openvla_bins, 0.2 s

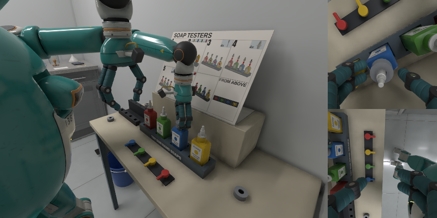R -100 -25 396, 0 90 44, -70 31 -64, 49, tips 0 -33 145, 12 32 147, -12 32 146. L 62 47 552, 0 90 44, -15 -43 89, 49, tips 0 34 145, 12 -32 146, -12 -33 146. Base. Camera 427, 0 -90 -44

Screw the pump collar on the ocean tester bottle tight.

128 128 128 128 128 128 99 128 128 128 128 128 128 128 128 128 128 128 128 128 123 126 100 128 128 128 128 128 128 128 128 128 128 128 128
